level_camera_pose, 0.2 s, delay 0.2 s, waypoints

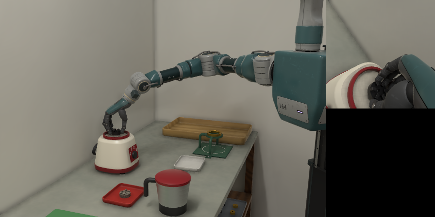R -194 422 1367, 1 100 0, -100 1 -4, 32, tips 14 23 125, 21 70 126, 4 69 126, -13 66 122, -28 68 109. Base. Camera 579, 0 23 97, 100 0 0
R451605592501600500400501496032t500500500i500500500m500500500r500500500l500500500 B500500500

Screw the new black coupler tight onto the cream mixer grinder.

R452606591501600500417501556017t503514496i499491497m500499498r500499500l500499500 B500500499
